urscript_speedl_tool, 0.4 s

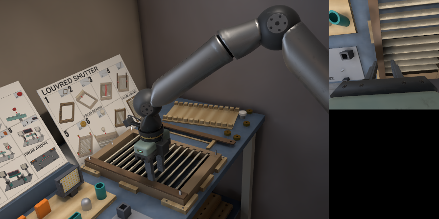R -69 580 753, 1 100 0, 56 0 83, 38. Base. Camera 1459, -3 45 89, 100 8 0

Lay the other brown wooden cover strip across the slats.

speedl(in_tool([-0.001, 0.210, -0.021, 0.00, 0.00, 0.00]), a=5)
rq_move(168)
set_base([0.000, 0.000, 0.000])
